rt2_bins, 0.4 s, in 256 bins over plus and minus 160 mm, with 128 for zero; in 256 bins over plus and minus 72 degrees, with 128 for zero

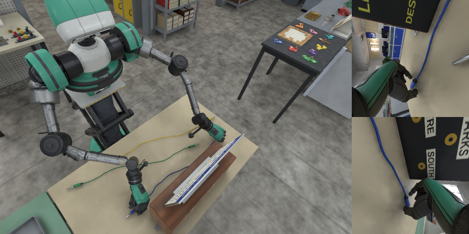R 618 -238 16, 10 -63 -77, 99 16 0, 19, tips 15 23 124, 15 70 125, 6 43 74, -10 40 66, -21 39 60. L 647 375 15, 4 62 -78, -100 6 0, 19, tips 15 -23 125, 15 -70 126, 6 -43 74, -10 -40 66, -22 -39 60. Base. Camera 843 -329 991, -38 49 -78, 71 70 9

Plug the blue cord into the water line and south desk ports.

0 128 128 125 128 128 128 206 128 128 128 128 128 128 128 128 128 128 128 128 128 128 128 128 129 124 128 128 128 205 128 128 128 128 128 128 128 128 128 128 128 128 128 128 128 128 128 128
